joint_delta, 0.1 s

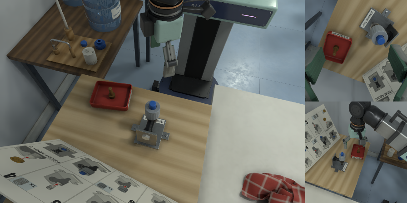R joints 12 107 45 45 0 -107 45, 566 -104 241, 0 0 -100, 84 55 1, 91. Torso joints 639. Camera 922 -32 617, -52 -13 -84, -28 96 2

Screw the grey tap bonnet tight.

R510521480480498478189504
